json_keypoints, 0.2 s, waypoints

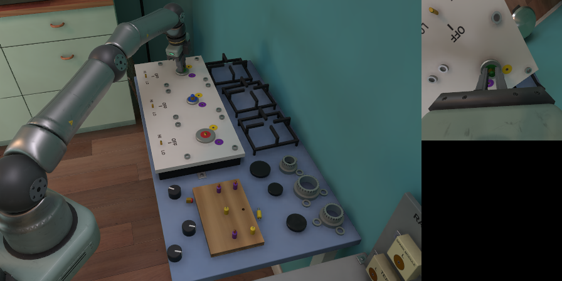R 810 95 84, 16 1 -99, 97 16 16, 15. Base. Camera -192 -582 854, 63 35 -69, 48 -88 0
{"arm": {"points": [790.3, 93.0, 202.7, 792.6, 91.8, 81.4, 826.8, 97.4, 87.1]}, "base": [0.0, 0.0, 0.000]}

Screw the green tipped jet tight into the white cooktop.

{"arm": {"points": [788.7, 91.5, 203.5, 794.3, 98.4, 82.9, 823.1, 89.3, 87.6]}, "base": [0.0, 0.1, 0.000]}
